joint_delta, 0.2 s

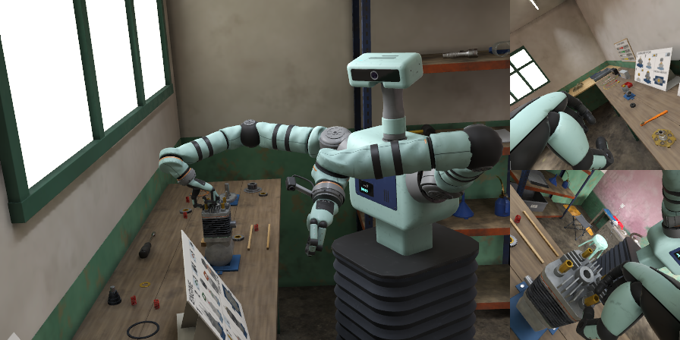R joints 77 76 -83 63 -121 148 -34, 417 -467 221, 0 1 -100, -93 37 0, 13, tips 14 22 91, 14 57 91, 6 37 60. L joints 123 82 -112 105 -150 95 -94, 551 403 412, 41 11 -91, -44 -85 -30, 13, tips 14 -21 91, 14 -57 91, 6 -36 62. Torso joints 333. Base. Camera 1076 1280 886, -42 -86 -28, -89 45 -7

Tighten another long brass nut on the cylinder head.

R573498398580435480329500t500502500i500499500m500500502 L500500500500500500500501t500500500i500500500m500500500 B500500500
